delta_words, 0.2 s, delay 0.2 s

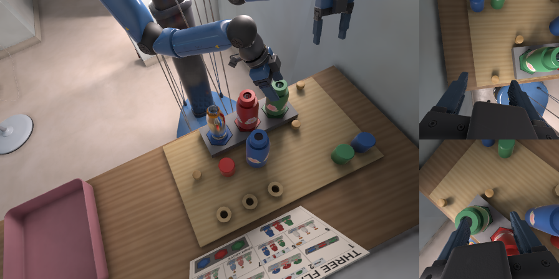R 121 587 455, 45 88 -12, -27 0 -96, 70. L 308 560 615, 5 91 -42, -99 0 -13, 70. Base. Camera 829, -14 89 43, 99 15 0

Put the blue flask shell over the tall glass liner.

R left 45 up 11 near 95 tipnear 2 ccw 8 tipright 9 L right 0 tipaway 0 B500500500
